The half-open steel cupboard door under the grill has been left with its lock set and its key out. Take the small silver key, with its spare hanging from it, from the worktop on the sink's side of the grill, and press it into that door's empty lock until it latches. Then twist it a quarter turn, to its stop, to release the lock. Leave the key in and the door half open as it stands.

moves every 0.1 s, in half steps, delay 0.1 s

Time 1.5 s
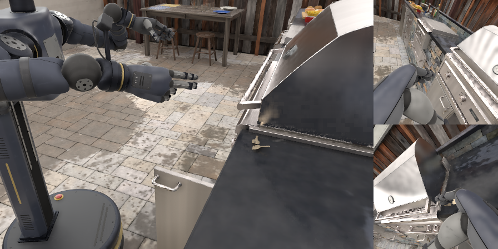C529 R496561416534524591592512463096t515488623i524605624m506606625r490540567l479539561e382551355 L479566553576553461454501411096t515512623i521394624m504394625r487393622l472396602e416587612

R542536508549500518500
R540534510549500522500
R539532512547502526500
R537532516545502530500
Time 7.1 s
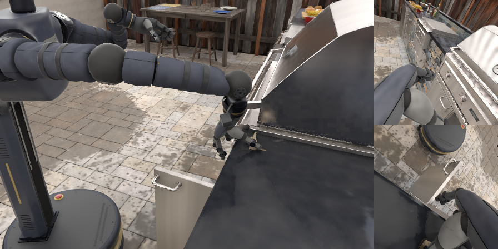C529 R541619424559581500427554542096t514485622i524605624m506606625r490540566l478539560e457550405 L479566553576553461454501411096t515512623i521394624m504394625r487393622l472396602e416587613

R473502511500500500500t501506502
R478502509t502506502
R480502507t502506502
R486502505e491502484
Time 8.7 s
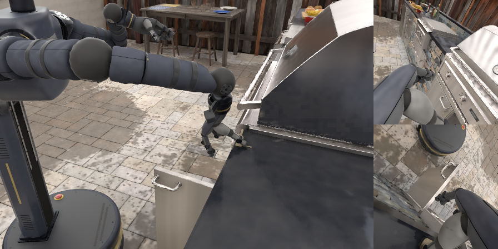C529 R534619427560580499428555541096t515488623i524605624m506606625r490540566l478539560e453546398 L479566553576553461454501411096t515512623i521394624m504394625r487393622l472396602e416587613

R498478500t500505502i500487501m500490500
R500466500i500485501m500488500
R502470500500500502500t499498500i500488500m500488500
R504484498498500504500i500490499m500488500
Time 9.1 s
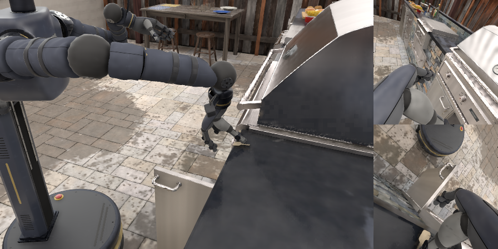C529 R534613427559580499427554541084t515494625i524591626m506595625r490540566l478539560e452544398 L479566553576553461454501411096t515512623i521394624m504394625r487393622l472396602e416587613

R506494498496500504500t500498499i500489500m500488500
R508494496496500504500i500488500m500488500
R506494496496500502500i500488500m500488500
R504494496496502502500i500488500m500488500
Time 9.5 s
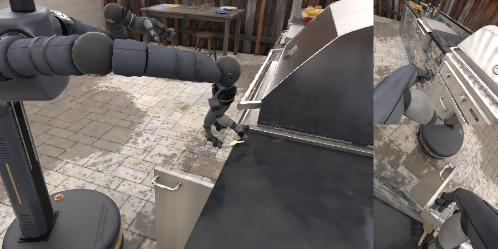C529 R535612426557582497425554540071t515492624i524577625m506580625r490540566l478539560e454544401 L479566553576553461454501411096t515512623i521394624m504394625r487393622l472396602e416587613

R506494496494502504500i500495500m500488500
R506496498494500504500i500495500m500495500
R506498498496500504500t500502501i500499500m500498500
R506496496496500502500t500514502i500494499m500497498r500500499l501500499
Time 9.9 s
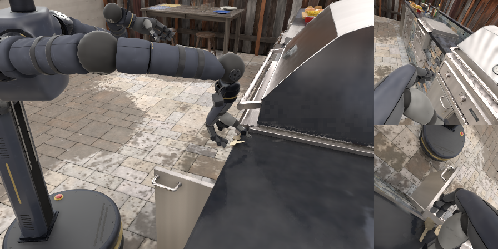C529 R536611425556583494425553538063t515492624i524570625m506570625r490540566l478539560e455544404 L479566553576553461454501411096t515512623i521394624m504394625r487393622l472396602e416587613

R506496496496500502500t500507500i500498500m500497500r500500501
R506496496494500504500t500510499r500500501
R506496498t500506499r500500501
R506496498496502502500t499511500
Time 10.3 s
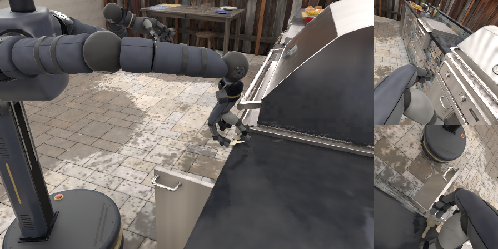C529 R538610425553584491423553536050t516503624i524567625m506568625r490540566l479539559e457544408 L479566553576553461454501411096t515512623i521394624m504394625r487393622l472396602e416587613

R504496498494502504500t499514500
R506496498494500504500t500513500
R506496498496500502500t500514500
R506496498496500502500t501509499i500496499m500496499r500500499
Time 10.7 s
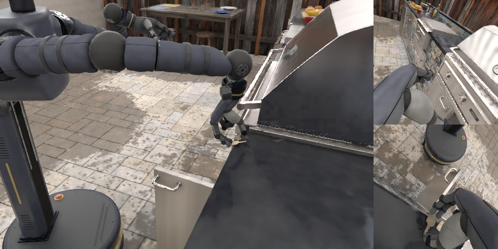C529 R539610424552585488422552535035t515517625i524568625m506568625r490540566l479539559e459545412 L479566553576553461454501411096t515512623i521394624m504394625r487393622l472396602e416587613

R506496496494500504500t501520495i499490497m500490496r500500497l500500498
R506496496494500504500t502525492i498487496m500487495
R506498498496500502500t499496501i500504501m500504501r500500499l500500499
R508496498496502502500t499490504i501507502r500500502l500500502
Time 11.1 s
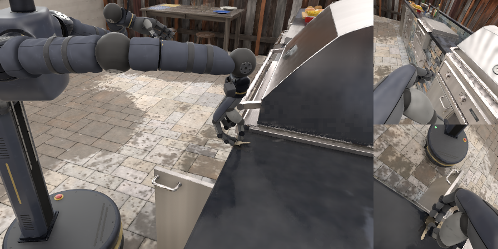C529 R540609423549586484421552533005t516540620i523563624m506558622r490540564l479539558e461548418 L479566553576553461454501411096t515512623i521394624m504394625r487393622l472396602e416587613

R508496496496502502500i501507502l500500502
hold
Rt500499500i500501500m500503501
hold
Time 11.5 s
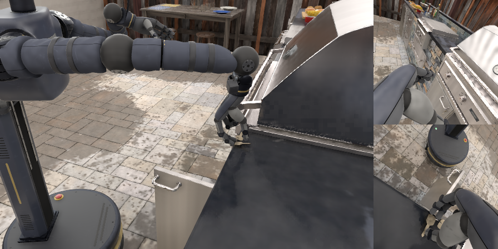C529 R541608423548586482421551533026t515526625i524568626m506566624r490540566l479539559e462549422 L479566553576553461454501411096t515512623i521394624m504394625r487393622l472396602e416587613

R500500500m501504502
hold
Ri500499500
Rm500502500
